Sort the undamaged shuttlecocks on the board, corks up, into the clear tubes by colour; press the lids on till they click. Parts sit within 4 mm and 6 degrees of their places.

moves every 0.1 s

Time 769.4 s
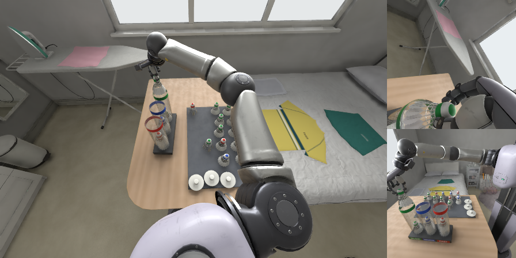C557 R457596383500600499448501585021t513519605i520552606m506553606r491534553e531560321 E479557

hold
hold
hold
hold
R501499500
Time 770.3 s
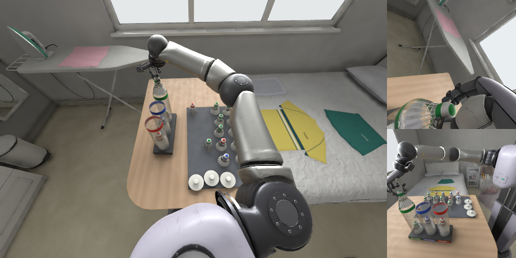C557 R457598384500600500448500585021t513519605i520552606m506553606r491534553e531561321 E479557

R500505499
R500505499
R500506499
R499509498
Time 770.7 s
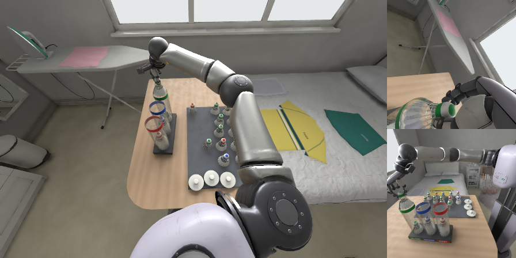C557 R457599384500600500448500585021t513519605i520552606m506553606r491534553e531562321 E479557

R499515497501500499500
R498525497502500498500
R498535497503500497500
R498538497
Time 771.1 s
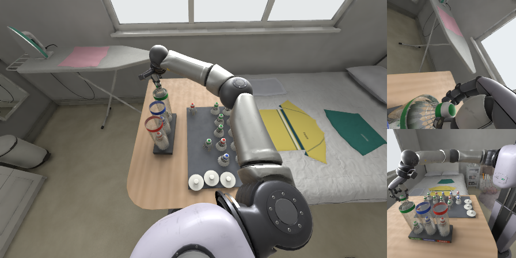C557 R457606384502600501448500585021t513519605i520552606m506553606r491534553e531565322 E479557

R498536497502500498500
R499525497
hold
hold
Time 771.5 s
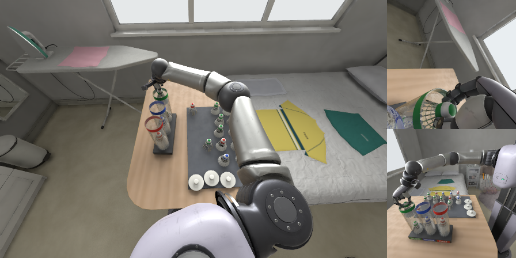C557 R456616383503600503448499585021t513519605i520552606m506553606r491534553e531568322 E479557

hold
hold
Rt501504500
R499497499t500501500i500499500m500499500
R499495499t500499500i500501500m500501500
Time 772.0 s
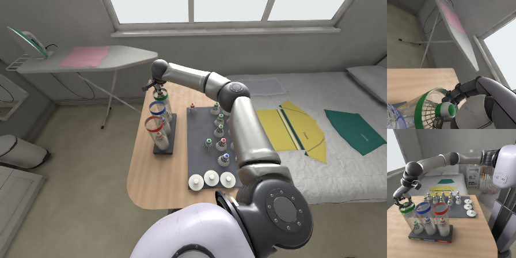C557 R456616383503600503448499585022t513518605i520552606m506553606r491534553e531568322 E479557

R500492499t500498500i500503500m500503500e501502500
R505485497t500497500i500504500m500504500e508499500
R514480495500500501500t500496500i500505500m500505500e518495501
R532481490499504502500t500490499i500513499m500513499r500500501
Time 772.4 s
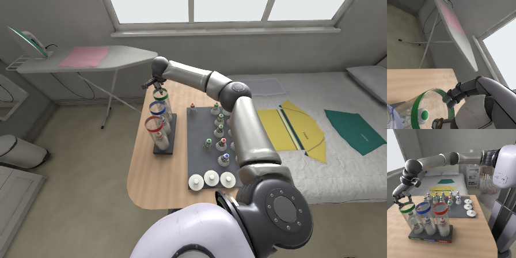C557 R458613383503600503448499585028t513515605i520556606m506557606r491534553e533568322 E479557

R550488484499508502500t500490499i500515499m500515499
R563500480498511502500t500494499r500500502
R569511479498513501500m500506500
R569520478498514501500
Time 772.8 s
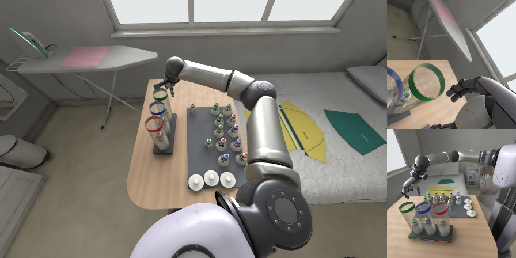C557 R475612378501600501456499590051t513507604i520570605m506571605r491534555e551567321 E479557

R568526478498514501500
R567530478499514501500e557513477
R566533479499514500500t500501500e553514474
R565536479500514500500e549515471
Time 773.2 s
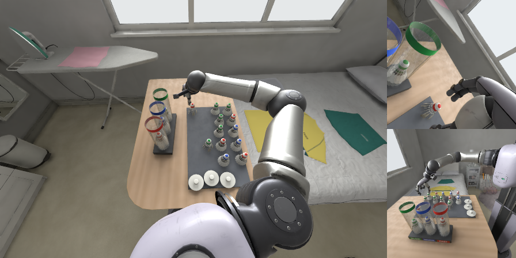C557 R496620372500600500471500596051t513507604i520571605m506571606r491534555e570570314 E479557

R564537480500514500500
R563539480500514500500
R562540480499514500500
R561543480499514500500
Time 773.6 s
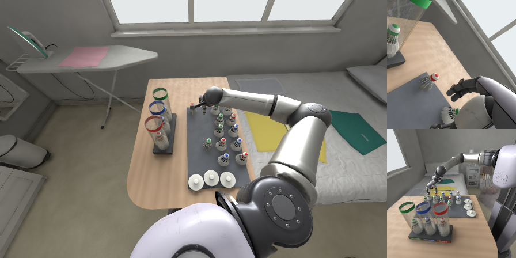C557 R516632366500600500486500599050t513508604i520571605m506571606r491534555e583573304 E479557

R559544481499514499500
R556544482500514499500
R551542484500513499500
R541537487500509500500
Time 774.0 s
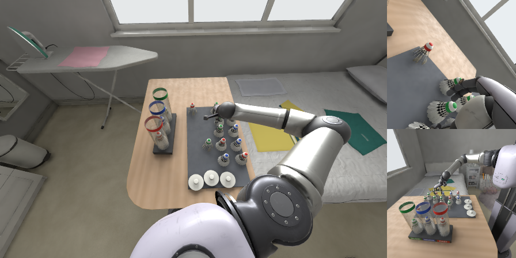C557 R534646361500600500501500600050t513508604i520571605m506571606r491534555e591575296 E479557

R529530490500505500500
R516519494
R508510497
hold
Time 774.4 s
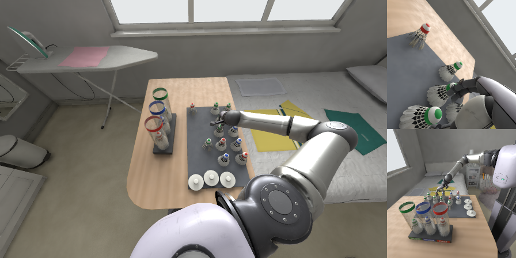C557 R541653359500600500505500600050t513508604i520571605m506571606r491534555e594576293 E479557

hold
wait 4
R498499500
R498499501
hold
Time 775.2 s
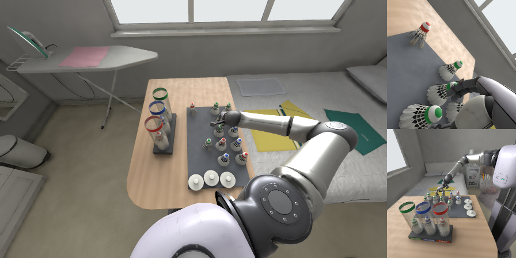C557 R542654359500600500505500600050t513508604i520571605m506571606r491534555e594576293 E479557

hold
hold
hold
R500510499t500506500i500494500m499495499
R500519498
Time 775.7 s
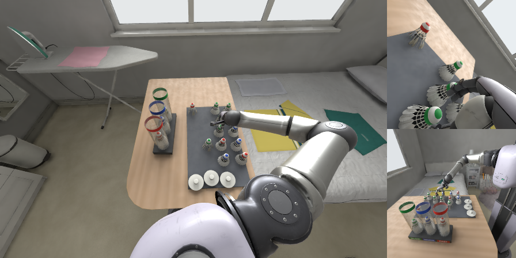C557 R542654359500600500505500600049t513509604i520570605m506571605r491534555e593576293 E479557

R500525498m500495500
R499523499t500504500i500495500m500495500
R499516499t500504500i500495500
R499509499m500495500
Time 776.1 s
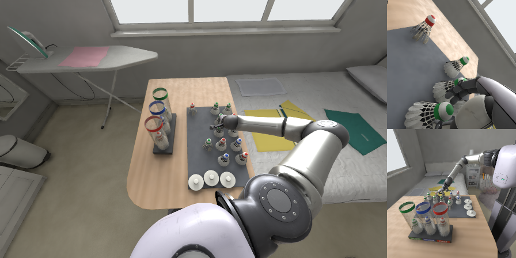C557 R542662359500600500505500600036t513515604i520563605m505564605r491534555e591578295 E479557

Rt500503500i500496500m500495500
Rt500504500i500496500
Ri500496500m500495500
Rt500504500i500496500m500495500
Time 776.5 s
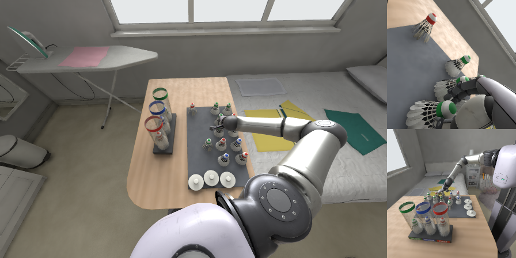C557 R542663359500600500505500600028t513518604i520558605m505559605r491534555e591578295 E479557

Rt500504500i500496500m500495500
R499497499i500496500m500495500
R495489499t499499500i500496500m500501500
R490478499500499500500i499498500m500501500
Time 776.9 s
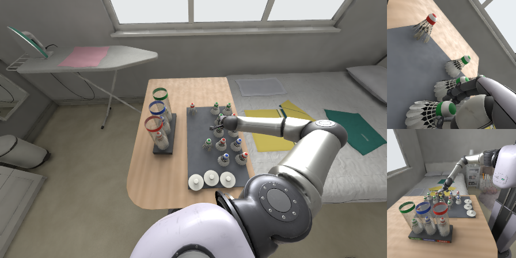C557 R542662359500600500505500600022t513520605i521554605m505555606r491534555e591578295 E479557

R481464499500496500500t500503499i499501500m500499499r500500499
R472453499500493500500
R465446499500491500500r500500498
R460443500500489500500e495491506
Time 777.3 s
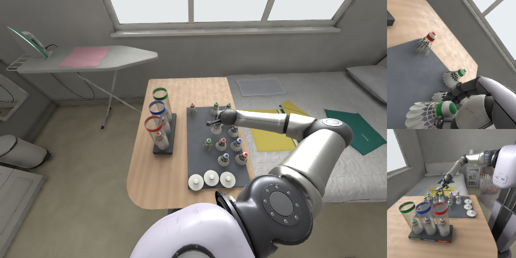C557 R534650359500600500499500600022t513521604i520555605m505556605r491534554e592575295 E479557

R456442501500489500500t500502500i500499500e491493511
R454443501500488500500
R452444502500488500500
R450445504500488500500
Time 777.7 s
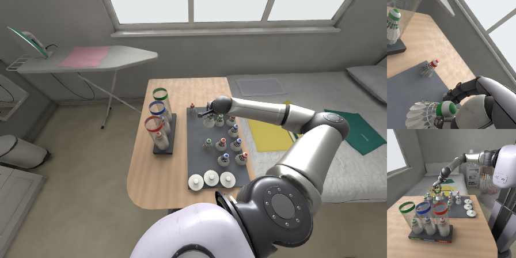C557 R521632359500600500487500599022t513520604i520555605m505556605r491534553e589573299 E479557

R449447505500488500500
R448448507500489500500
R447450508500489500500
R445452510500489500500
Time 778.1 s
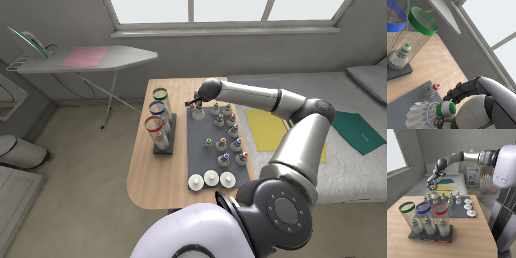C557 R505616361500600500475500597022t513520604i520555605m505556605r491534553e580568307 E479557

R443454512500488500500e458486527
R442457514500488500500
R441460517500488500500
R440464521501489500500
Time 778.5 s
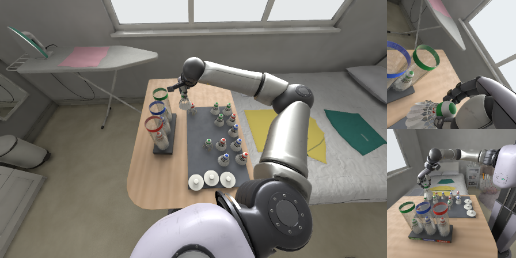C557 R488602366500600499463501593022t513520604i520555605m505556605r491534553e566563315 E479557

R439470525501489500500
R438477529501489500500
R441486531501490500500
R447495532501491501500
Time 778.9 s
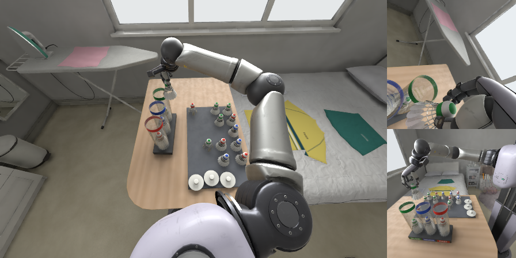C557 R469594375501600500452501588022t513520604i520555605m505556605r491534553e547559321 E479557

R457502527
R468505521
R481507513501499500500
R490508506
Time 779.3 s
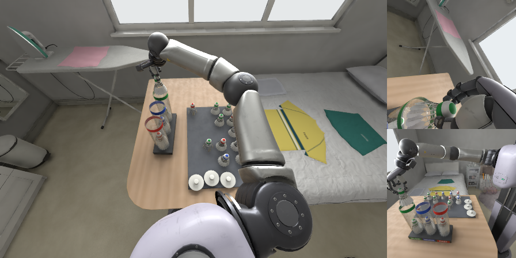C557 R457595382500600500448500585022t513520604i520555605m505556605r491534553e532560321 E479557

hold
R499504500
R500501499
hold
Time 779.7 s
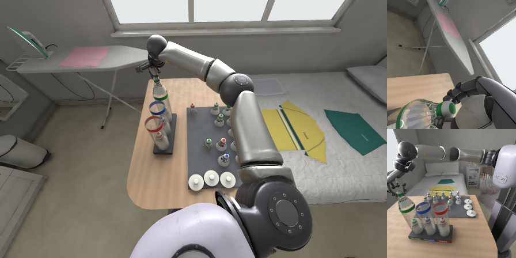C557 R456597383500600500448500585022t513520604i520555605m505556605r491534553e531561321 E479557

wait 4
R500498498
hold
hold
R500499498
hold
hold
R499501498
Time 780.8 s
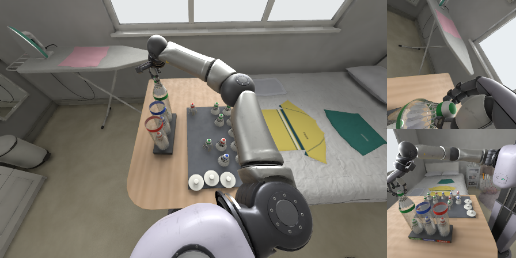C557 R457597383500600500448500585022t513520604i520555605m505556605r491534553e531561321 E479557

R498502498
R498504499
R498505499
R499506499
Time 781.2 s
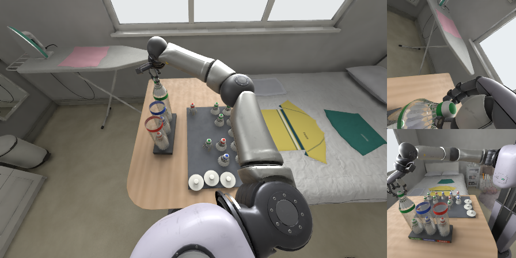C557 R456598383500600500448500585022t513520604i520555605m505556605r491534553e531562321 E479557

R499506498
R500509498
R500514498
R501525498500500501500
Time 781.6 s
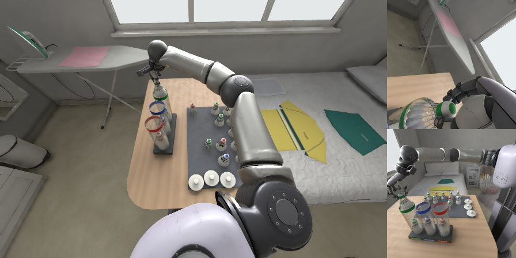C557 R456601383500600500448500585022t513520604i520555605m505556605r491534553e532563322 E479557

R500535498e506518501
R501539498501500501500e506522502
R500536498e504519501
R500524498
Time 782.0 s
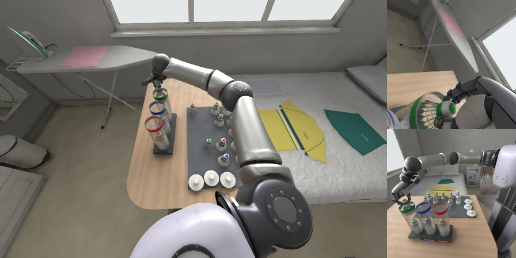C557 R456613383499600501448499585022t513520604i520555605m505556605r491534553e533569322 E479557

hold
hold
hold
hold
Rt501502500
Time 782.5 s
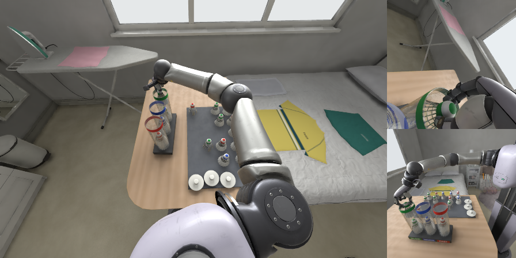C557 R457616382499600501448499585022t513520604i520555605m505556605r491534553e533570322 E479557

R499497499t500501500m500499500
R499495499t500499500i500501500m500501500
R500492498t500498500i500503500m500503500
R504485496t500496500i500504500m500504500
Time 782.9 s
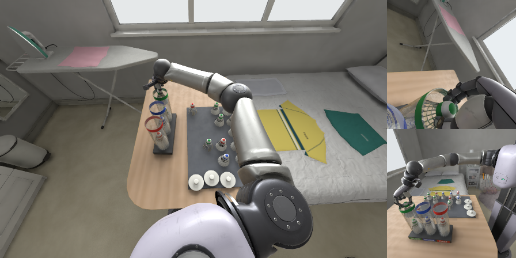C557 R457615383499600501448499585024t513519605i520556605m505557605r491534553e533569322 E479557

R512480492t500495500i500506500m500506500
R528481484500504500500t500488500i500513500m500513500r500500501
R543487475499507499500t500491500i500512500r500500502
R555498468499510499500
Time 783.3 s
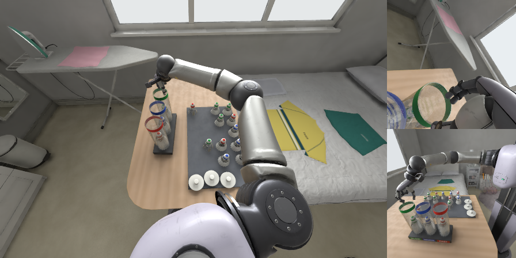C557 R463610379499600501450499587045t513510605i520567606m505568605r491534554e542566322 E479557

R561508465499512499500e565502487
R562517464499513499500
R562522464499513499500
R561526464499513499500
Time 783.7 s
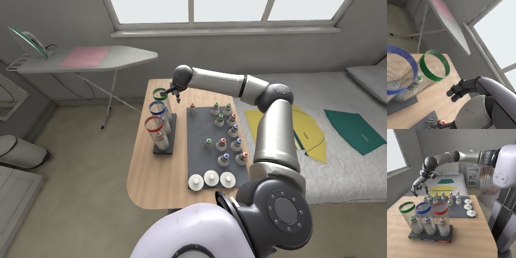C557 R482614369500600501462499592050t513508605i520571605m505571605r491534555e561567318 E479557

R560528464499513500500
R559530465499513500500
R559532465499513500500
R558534466500513499500
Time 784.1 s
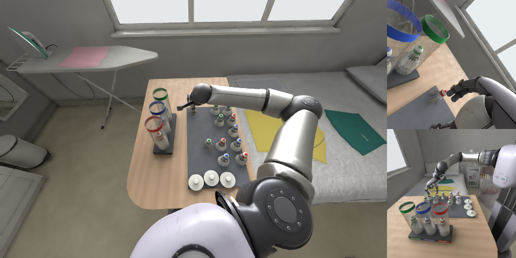C557 R501623358500600500475500597050t513508605i520571605m505571605r491534555e578570309 E479557

R557535466500513499500
R556536467500513500500
R556537467499513500500
R555538468499513500500
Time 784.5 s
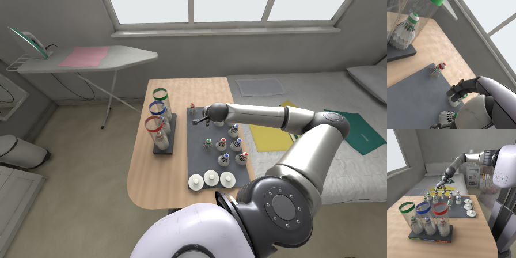C557 R519634348500600500489500599050t513508605i520571605m505571605r491534555e591573297 E479557

R554539469500513500500
R551540470500512500500
R547538473500511499500
R537533478500508499500
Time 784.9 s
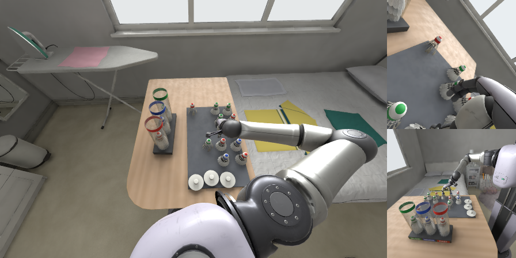C557 R536647339500600500503500600050t513508605i520571605m505571605r491534555e599575284 E479557

R526527484
R515518490500503500500
hold
hold
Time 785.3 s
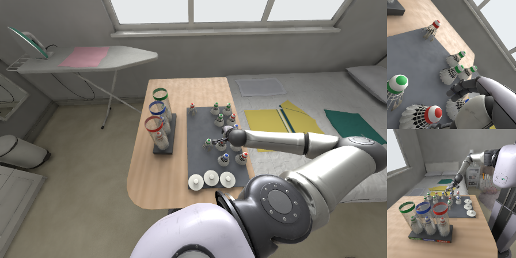C557 R543654335500600500507500600050t513508605i520571605m505571605r491534555e601575280 E479557

R500500500
hold
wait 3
R498500501
hold
